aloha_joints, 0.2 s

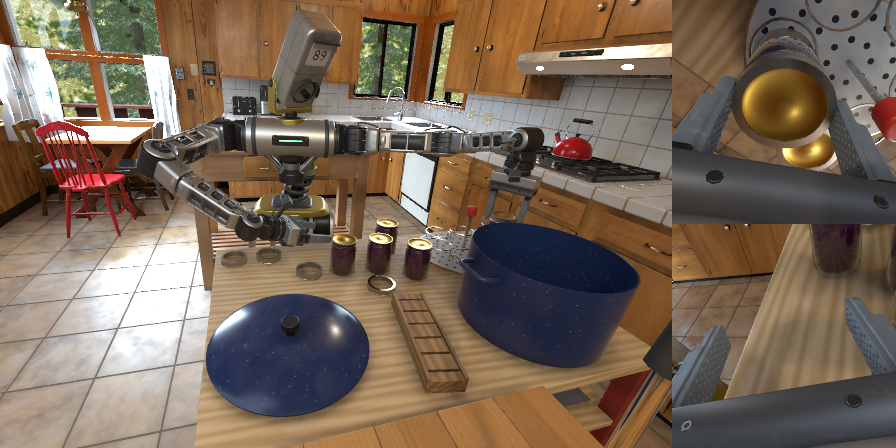R joints 87 24 -119 95 5 41 -117, 335 88 72, -40 88 -26, 91 42 0, 88. L joints 98 77 -85 62 -94 103 -66, 402 600 158, -1 0 -100, -77 -64 1, 70. Torso joints 398. Base. Camera 1197 34 482, -91 11 -41, 10 99 5
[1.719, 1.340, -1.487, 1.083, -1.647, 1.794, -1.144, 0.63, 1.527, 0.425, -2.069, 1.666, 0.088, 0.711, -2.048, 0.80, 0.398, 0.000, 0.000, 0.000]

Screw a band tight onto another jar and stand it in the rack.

[1.651, 1.360, -1.500, 1.111, -1.620, 1.717, -1.133, 0.53, 1.526, 0.426, -2.069, 1.667, 0.088, 0.711, -2.049, 0.80, 0.398, 0.000, 0.000, 0.000]
